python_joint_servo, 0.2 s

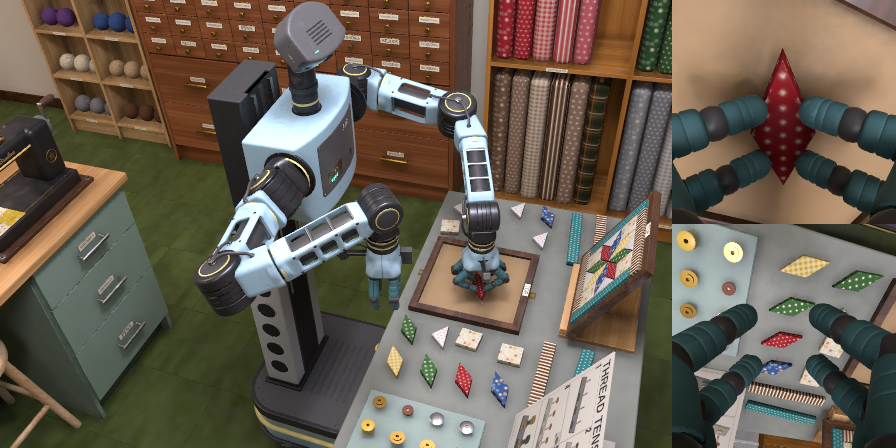R joints 126 86 -105 126 -75 105 116, 350 -337 262, 0 0 -100, -27 96 0, 30, tips 19 -23 131, 19 23 131, -19 23 131, -19 -23 131. L joints 84 2 -104 71 -91 75 -88, 472 -48 36, 0 0 -100, -93 -37 0, 15, tips 19 15 109, 19 -16 110, -19 -16 110, -19 15 110. Torso joints 645. Base. Camera 704 -1212 1250, -35 68 -64, 92 38 -10
right.servo_j([2.202, 1.504, -1.830, 2.199, -1.314, 1.841, 2.027])
right.gripper.move(0.030)
right.move_thumb(0.019, -0.023, 0.131)
right.move_index(0.019, 0.023, 0.131)
right.move_middle(-0.019, 0.023, 0.131)
right.move_ring(-0.019, -0.023, 0.131)
left.servo_j([1.471, 0.033, -1.818, 1.236, -1.586, 1.302, -1.544])
left.gripper.move(0.015)
left.move_thumb(0.019, 0.015, 0.109)
left.move_index(0.019, -0.016, 0.110)
left.move_middle(-0.019, -0.016, 0.110)
left.move_ring(-0.019, 0.015, 0.110)
torso.move(0.645)
base.move(0.000, 0.000, 0.000)

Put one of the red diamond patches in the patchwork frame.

right.move_thumb(0.019, -0.024, 0.132)
left.servo_j([1.459, 0.029, -1.825, 1.226, -1.593, 1.291, -1.548])
left.gripper.move(0.000)
left.move_thumb(0.019, 0.010, 0.106)
left.move_index(0.019, -0.008, 0.105)
left.move_middle(-0.019, -0.008, 0.105)
left.move_ring(-0.019, 0.008, 0.105)
